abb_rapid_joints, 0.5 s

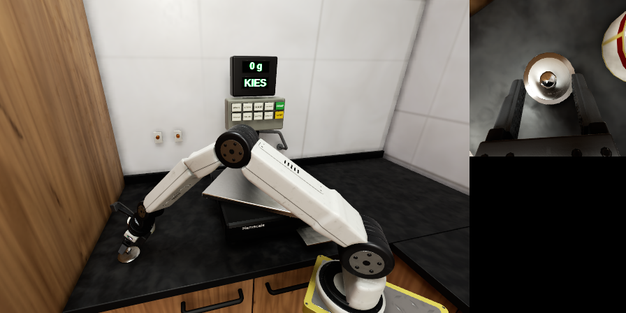R joints -12 50 85 21 11 153, 724 149 52, 54 19 -82, 33 -94 0, 46. Camera 159 401 573, 49 -78 -39, -85 -53 0
MoveAbsJ [-12.4,50.4,84.7,21.4,10.9,153.3], vmax, fine, tool0;
g_MoveTo 46.2;

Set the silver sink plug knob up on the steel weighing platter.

MoveAbsJ [-12.7,54.3,82.3,24.0,9.5,150.9], vmax, fine, tool0;
g_MoveTo 46.0;
